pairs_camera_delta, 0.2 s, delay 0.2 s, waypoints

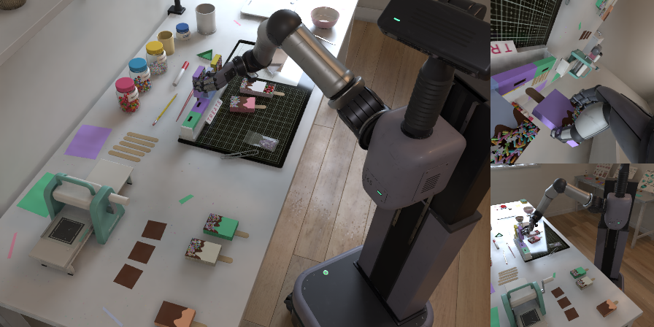R -138 -259 1495, -91 -7 41, -32 74 -59, 51, tips 15 7 105, 18 70 106, 3 70 105, -10 70 102. Base. Camera 1122, -1 -66 -75

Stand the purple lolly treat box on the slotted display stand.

position x=-1 y=+3 z=+4 rotation rx=-0.1 ry=+0.0 rz=-0.3 grip=-14 thumb thumb_x=-1 thumb_y=+19 thumb_z=-2 index index_x=-1 index_y=-8 index_z=+0 middle middle_x=+0 middle_y=-7 middle_z=-1 ring ring_x=-1 ring_y=-2 ring_z=+0 | base forward=+0 left=+0 turn_left=+0.1
